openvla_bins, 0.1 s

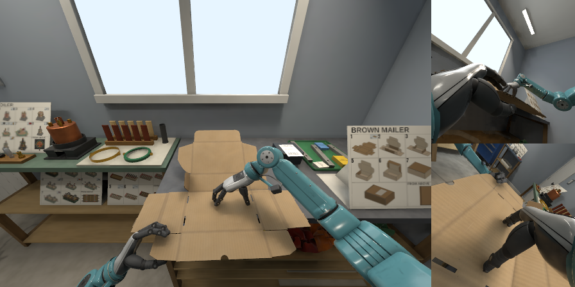R 60 217 531, -4 87 49, -100 -3 -1, 96, tips 15 -12 123, 21 104 125, 4 107 125. L -150 295 409, 100 -4 -4, 2 96 -28, 50, tips 15 -14 124, 21 -79 125, 4 -79 126. Base. Head 0 29. Camera 1259, 0 -88 -48

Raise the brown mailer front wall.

128 128 128 128 128 128 255 128 128 128 128 128 128 128 128 128 138 128 128 128 128 128 133 128 128 128 128 128 128 128 128 128 128 128 128 128 128
